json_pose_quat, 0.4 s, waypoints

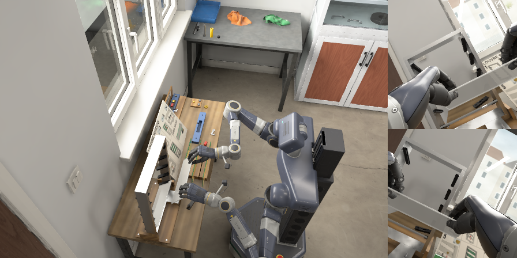R 528 44 265, 70 26 -67, 69 1 72, 0, tips 15 39 125, 20 53 125, 3 53 124, -13 52 122, -28 53 110. L 529 215 265, 70 -26 -66, -68 2 -73, 0, tips 15 -39 124, 21 -52 125, 5 -52 124, -13 -51 122, -28 -52 110. Base. Camera 309 996 1617, 14 -65 -74, -98 -20 -1
{"right": {"position": [0.528, 0.044, 0.265], "rotation": [0.190, 0.607, 0.683, 0.359], "gripper": 0.000, "thumb": [0.015, 0.039, 0.125], "index": [0.020, 0.053, 0.125], "middle": [0.003, 0.053, 0.124], "ring": [-0.013, 0.052, 0.122], "little": [-0.028, 0.053, 0.110]}, "left": {"position": [0.529, 0.215, 0.265], "rotation": [0.194, -0.600, 0.686, -0.363], "gripper": 0.000, "thumb": [0.015, -0.039, 0.124], "index": [0.021, -0.052, 0.125], "middle": [0.005, -0.052, 0.124], "ring": [-0.013, -0.051, 0.122], "little": [-0.028, -0.052, 0.110]}, "base": [0.000, 0.000, 0.000]}

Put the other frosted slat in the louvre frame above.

{"right": {"position": [0.545, 0.135, 0.260], "rotation": [0.269, 0.565, 0.651, 0.430], "thumb": [0.021, 0.082, 0.099], "index": [0.019, 0.032, 0.114], "middle": [0.005, 0.044, 0.119], "ring": [-0.012, 0.045, 0.119], "little": [-0.026, 0.049, 0.109]}, "left": {"position": [0.546, 0.305, 0.260], "rotation": [0.271, -0.559, 0.655, -0.430], "thumb": [0.021, -0.079, 0.100], "index": [0.019, -0.031, 0.114], "middle": [0.005, -0.045, 0.121], "ring": [-0.012, -0.044, 0.119], "little": [-0.027, -0.048, 0.109]}, "base": [0.000, -0.001, 0.001]}
